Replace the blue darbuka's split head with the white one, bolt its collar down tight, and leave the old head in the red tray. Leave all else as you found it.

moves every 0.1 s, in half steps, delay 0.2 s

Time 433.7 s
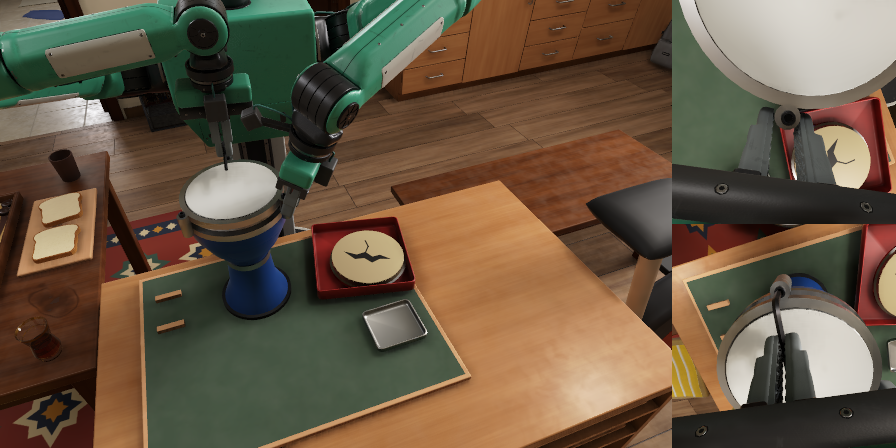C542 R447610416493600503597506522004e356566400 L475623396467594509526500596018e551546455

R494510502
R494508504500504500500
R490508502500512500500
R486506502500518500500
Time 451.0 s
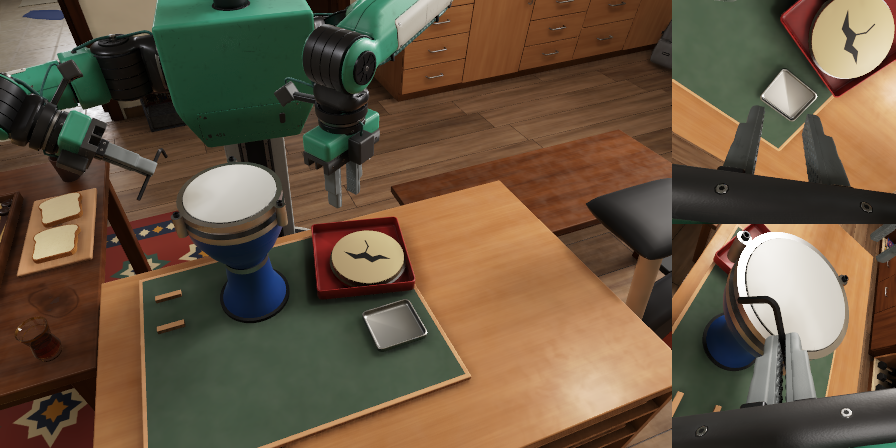C542 R422605399578562513558438446004e297601430 L498612390500600500567500574032e551541460

R468526485510510506500 L498502500498532498500
R474524487508508506500 L498502500500534500500
R472524489510508506500 L496500500500536500500
R470524491510508504500 L496500502500534500500
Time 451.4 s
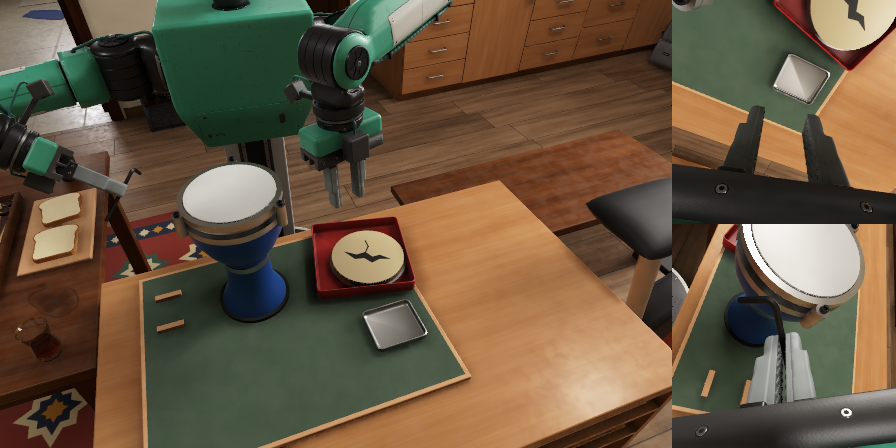C542 R410611392574566512554451432004e293602436 L499613389505600493584500554032e552541461

R472526491508508504500 L496500502500534500500
R474526491508508504500 L496500502500534500500e528516511
R476526489508508504500 L496500500500534500500
R474528489510508504500 L496500500500534500500
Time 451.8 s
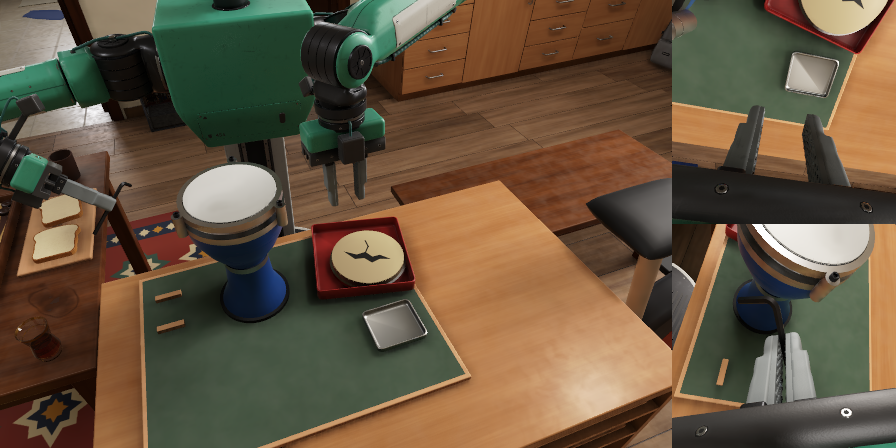C542 R405615390573567512552457426004e291603439 L499612389503600492594500534032e555544461

R474528491510508506500 L496502500500534500500
R476528491508508506500 L498502502500534500500
R480528493508508504500 L498500502500534500500
R484530495508508504500 L496500502500534500500
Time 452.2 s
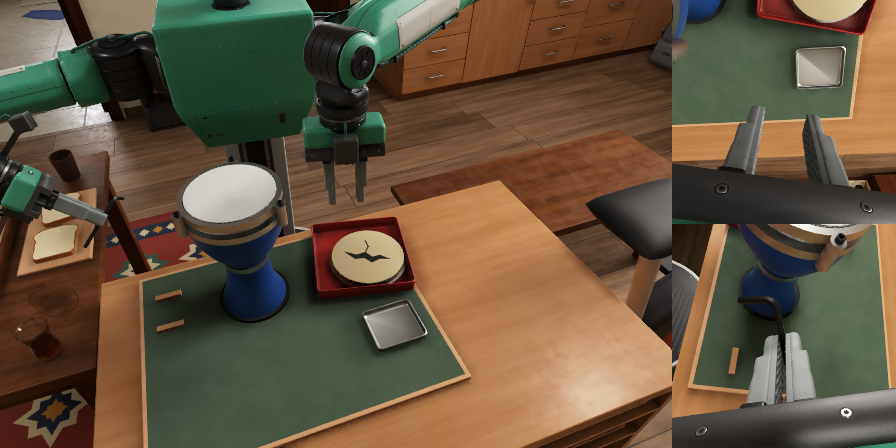C542 R400621388571570513549465420004e290603441 L499613389501600492600500505032e557546460

R488532498508508504500 L496500502500534500500
R490534498508508504500 L496500502500534500500
R490534498508510504500e509496484 L496500502500534500500e524516511
R490532498508510506500 L496502502500534500500
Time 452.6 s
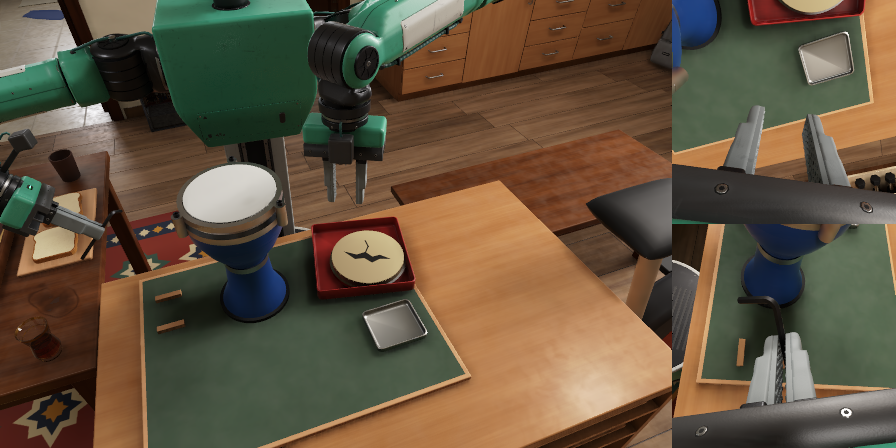C542 R398626387569571513545471416004e289604442 L499612389499600492599500483032e559549460

R492532500508508506500 L496500502500534500500
R498536500508508504500 L496500500500534500500
R502538502508510504500 L498502500500534500500
R502538504510510504500 L498502502500534500500
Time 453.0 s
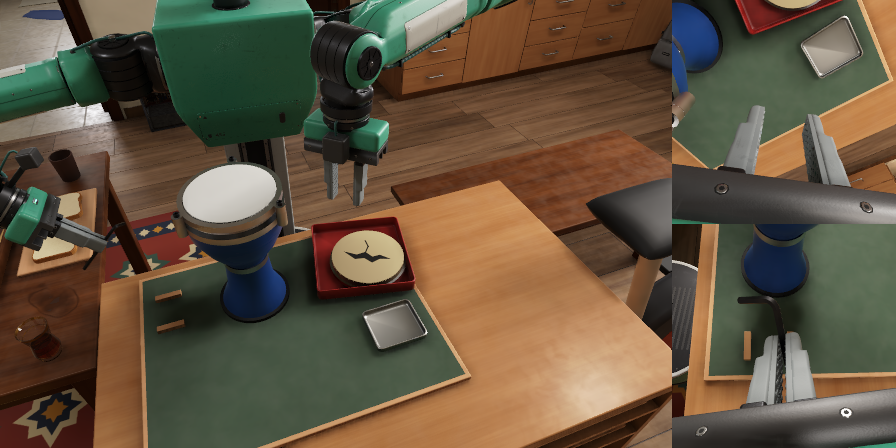C542 R396634386567573513540478411004e289604442 L499612389496600492590500456032e560551459

R502536502508508504500 L496500504500536500500
R500536502508508504500 L496500502500534500500
R502542502510510506500 L496500502500534500500e520514511
R502548502510512506500 L496500502500532500500
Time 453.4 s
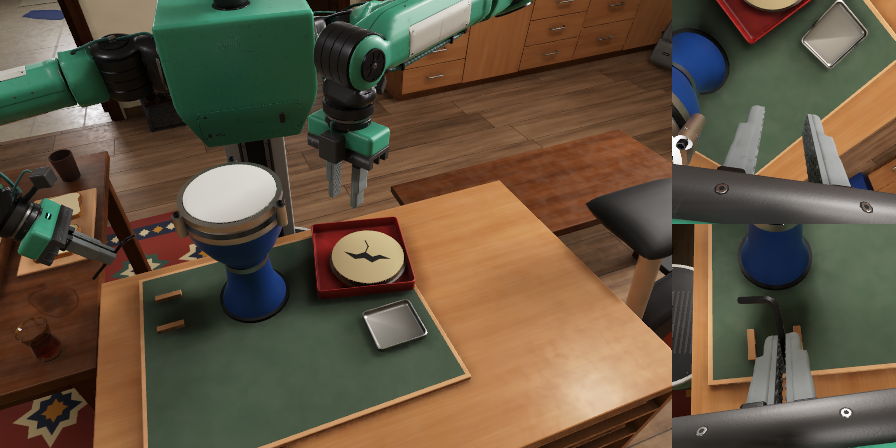C542 R398642386565574513535485407004e290605442 L499613389494600494576500434032e562554459

R504552504510514506500 L496500502500530500500
R504554504512514506500 L498502502500530500500
R506564504514518508500 L496504502500526502503
R508582504518522513500 L494506500498518504500
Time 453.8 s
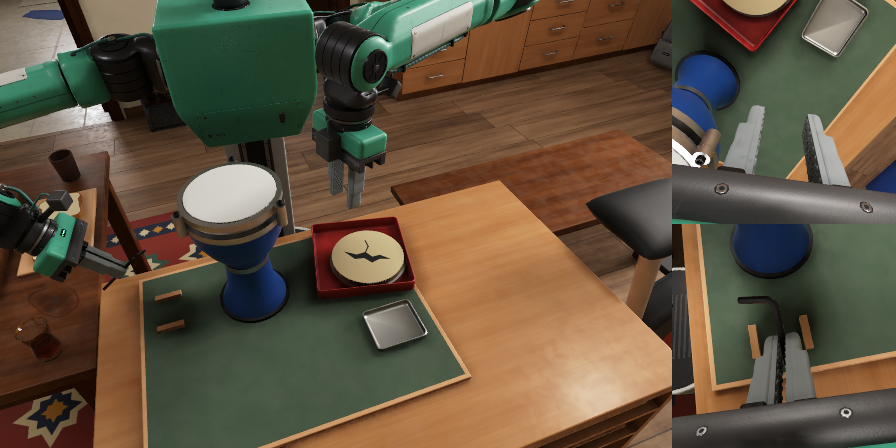C542 R399652387563577512526494404004e290607440 L498612389493600495558500419032e563556458

R508580504520528515500 L492510500498514510505
R504562504522530515500e523508467 L490516500498518514500
R502534502530542513500e519500473 L490522502497526518506
R498514500546564513500e515492476 L488524502495530522500
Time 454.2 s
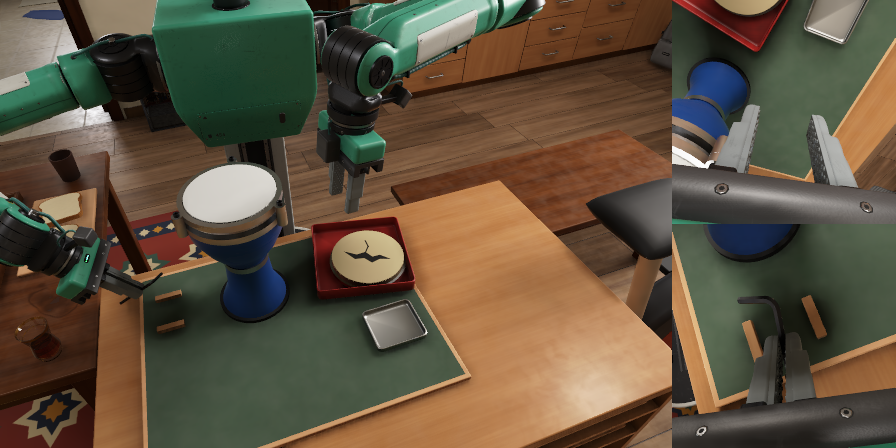C542 R401667388558580512509509401004e293610437 L498614389487599495546502411039e564559458

R496504502558582514500 L486526502495530524506
R496500502562588514500 L486526500495530524500
R498506502554576514500 L486524502495530522507
R502514502536554513500 L488526502495530522500
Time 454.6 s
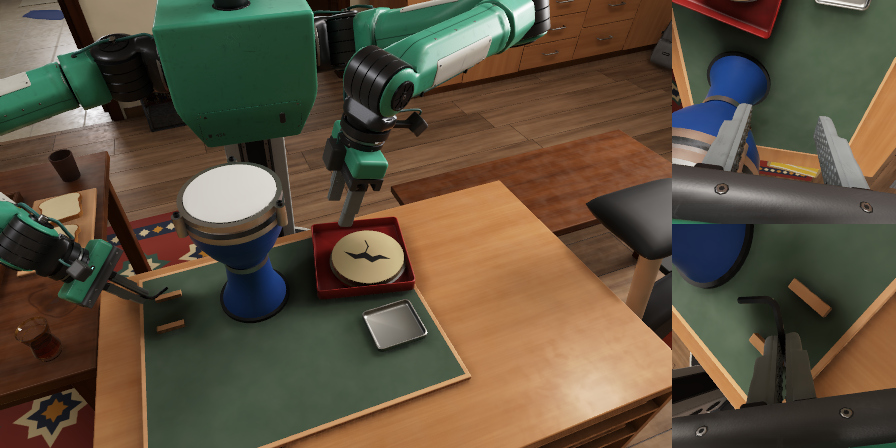C542 R401670388556582512468535412004e294609435 L496618389473596496528504404051e570567458

R506524504524538515500 L488526502495530524506
R510536506520532515500 L488526502497530524500e524552509
R514544506520530515500 L486524502497530524506e520546509
R514546506518532515500 L484526499497528524500e516550505
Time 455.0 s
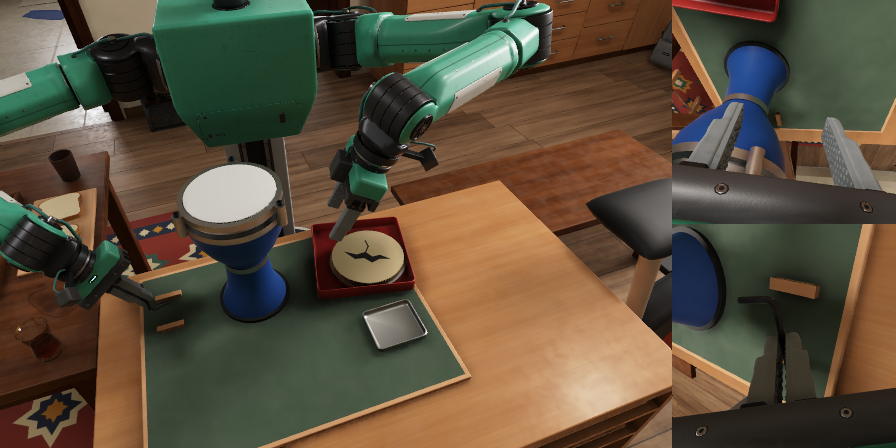C542 R402673388552585512429551451004e295609433 L494624389455589502502503400064e574578458

R510542506514526510500 L482530499501528524508
R506530504 L478532497505526526500
R502522502 L474536493509524526507
R498514502500500500500 L474538491511524526500
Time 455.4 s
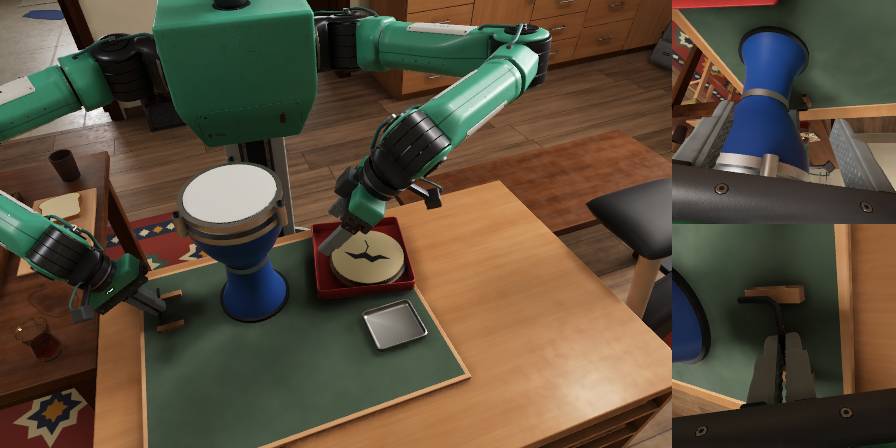C542 R405681389547587512418548471004e299611429 L491629389443582511483502401078e574587456

R498508502500500500510 L474538493511524526507
R498502500500500500509 L474536493511524528500
L474536493511524528508
L474538491511524526500
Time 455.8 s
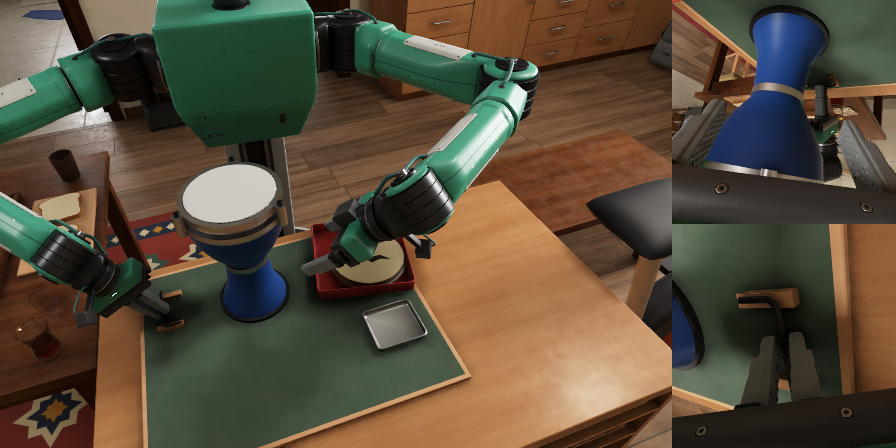C542 R405684390547588512417548472014e299612428 L486638387431566530463504407092e570599449

L480530493509518520500
L488514498504508510500
L496502502500502502500
hold
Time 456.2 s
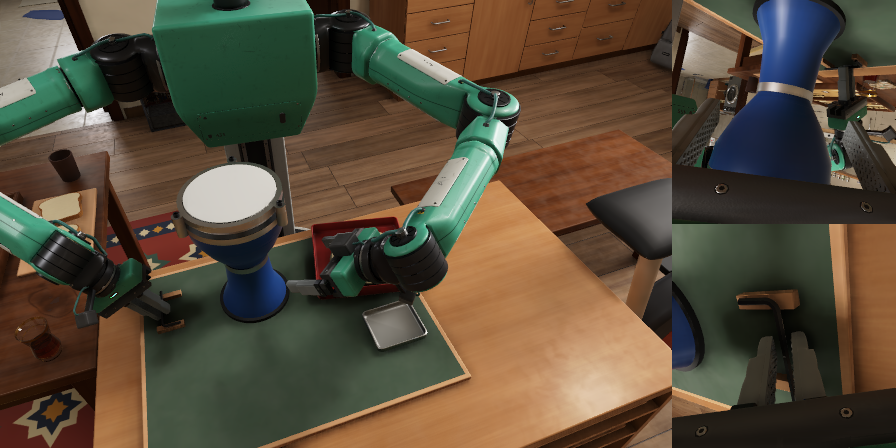C542 R405684389546588512417548472013e300612428 L482644384426550545449503414100e562611442

hold
R494496500 L486516500506508510506
R488486498500500500505 L474528499511516522508
R480470495 L462534505517518529500
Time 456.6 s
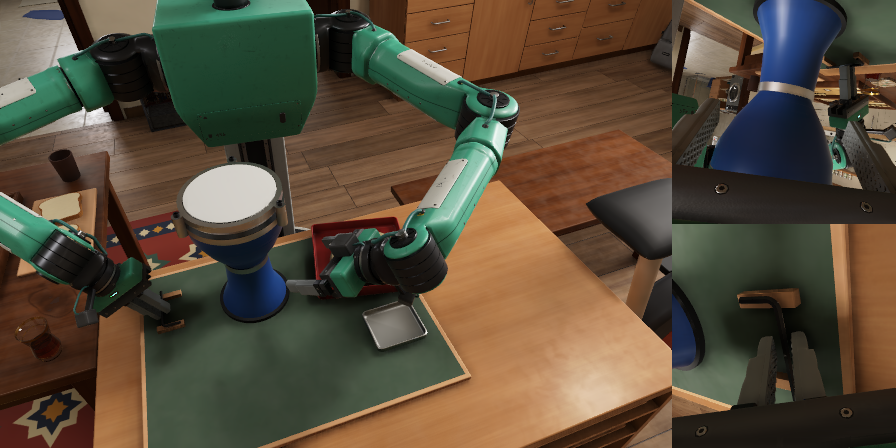C542 R405684390546588512417548472013e300612428 L482644385426550545449502414100e561611442

R472454495500500500523 L454526511519516529500
R464434495 L447524518521514527500e456552485
R462424493500498500531 L445522522523512527500
R468434493 L447520520521512527500
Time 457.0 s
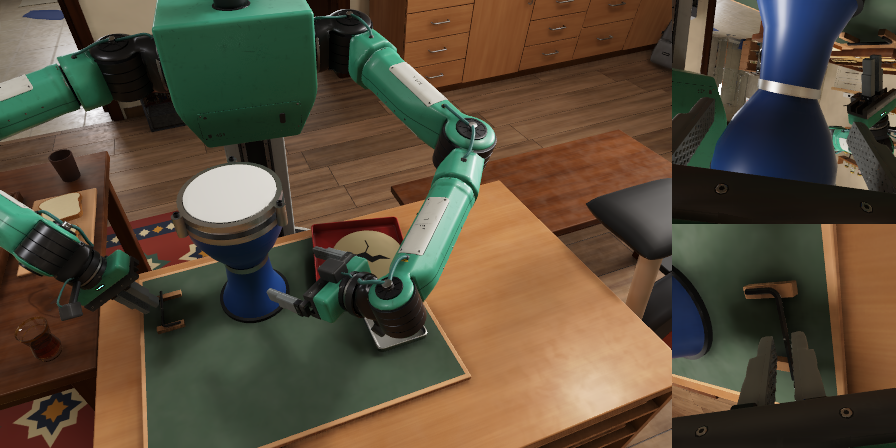C542 R402678389546588512417548472013e297610431 L475650385425531559439501421108e552622437

R476456495 L453518516519510523500
R486478498 L466514513515508517500
L478510509510504510500
L488504506504502506500
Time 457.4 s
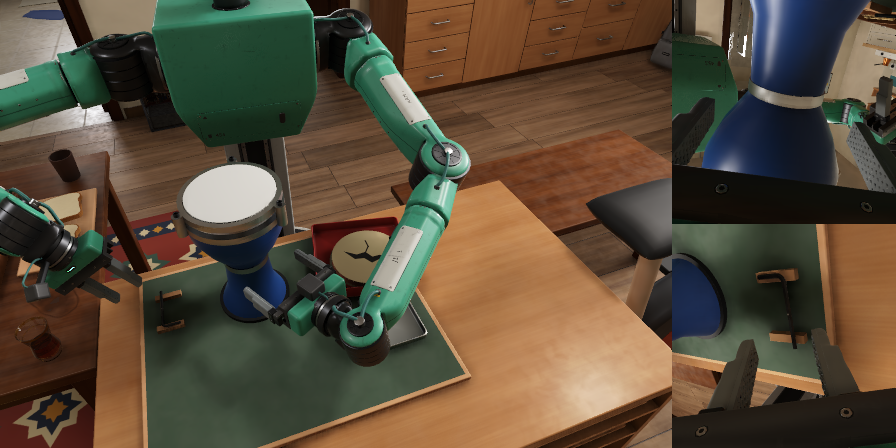C542 R395663387546588512417548472044e293606435 L464654389427505569431501427108e541632434

hold
hold
hold
L488502512
L477504521
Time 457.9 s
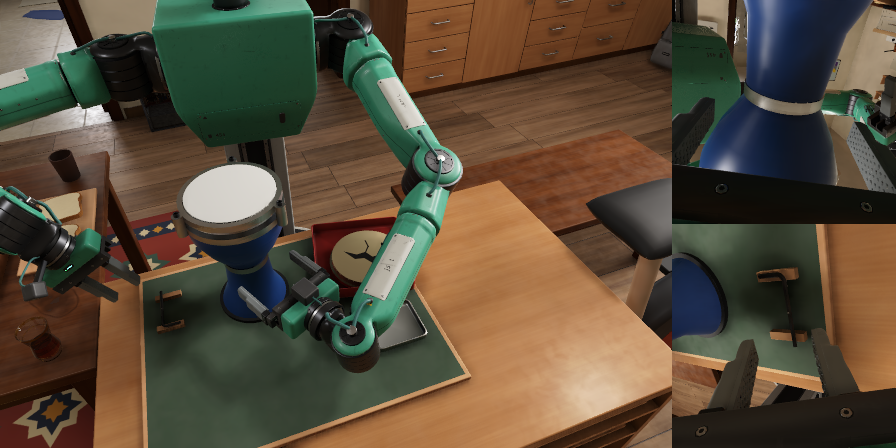C542 R395663387546588512417548472044e293606436 L462655390428499570430500428108e537636434

L463506537
L450506546
L446506552e522510515
L448504548
